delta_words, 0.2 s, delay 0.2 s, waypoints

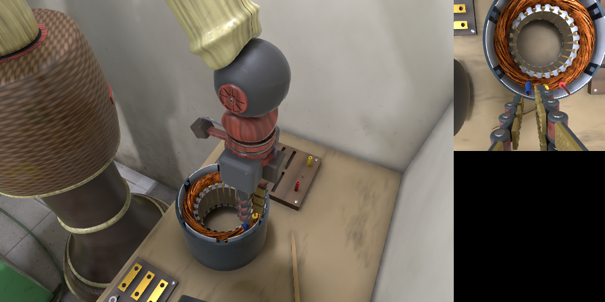R 19 475 271, 0 100 0, 49 0 87, 15. Camera 684, -3 76 65, 100 4 0

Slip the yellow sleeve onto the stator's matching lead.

R right 60 away 80 cw 1 open 5
